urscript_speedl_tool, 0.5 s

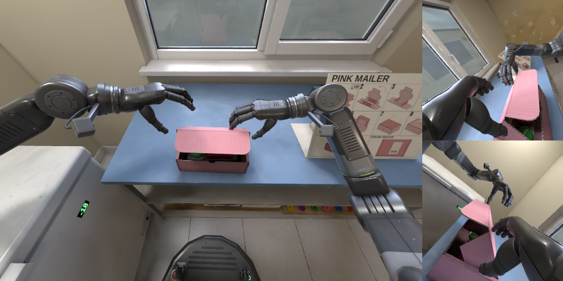R 105 347 318, -50 87 3, -87 -50 6, 75, tips 15 2 124, 21 92 125, 4 92 125, -13 92 122, -27 94 108. L -94 276 303, 49 86 17, -75 51 -41, 85, tips 15 4 125, 21 -96 125, 4 -97 125, -12 -97 122, -28 -98 106. Base. Head 2 43. Camera 493, 0 78 63, 100 0 0

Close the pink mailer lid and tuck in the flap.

speedl(in_tool([0.000, 0.000, -0.001, 0.00, 0.00, 0.00]), a=5) # right
rq_move(61) # right
set_thumb([0.000, 0.000, 0.000]) # right
set_index([0.001, -0.002, 0.001]) # right
set_middle([0.000, 0.000, 0.000]) # right
set_ring([0.000, 0.000, 0.000]) # right
set_little([0.000, 0.000, 0.000]) # right
speedl(in_tool([0.052, -0.056, 0.023, -0.62, -0.21, -1.02]), a=5) # left
rq_move(27) # left
set_thumb([0.000, 0.000, 0.000]) # left
set_index([0.000, 0.000, 0.000]) # left
set_middle([0.000, 0.000, 0.000]) # left
set_ring([0.000, 0.000, 0.000]) # left
set_little([0.000, 0.000, 0.000]) # left
set_base([0.000, 0.000, 0.000])
set_head([0.00, 0.00])
